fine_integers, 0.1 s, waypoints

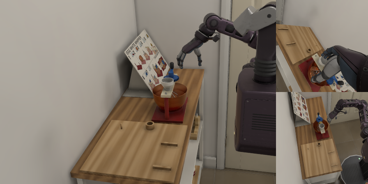R 332 -384 279, 1 -3 -100, 91 42 -1, 69, tips 13 -1 105, 18 80 105, 3 80 105, -11 80 102, -23 81 89. Base. Camera 102 884 806, 32 -84 -45, -94 -31 -9
33244,-38426,27865,16804,26279,-359,6873,1281,-146,10473,1788,7989,10507,332,7984,10501,-1102,7996,10229,-2284,8075,8942,0,0,0

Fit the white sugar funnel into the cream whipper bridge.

done
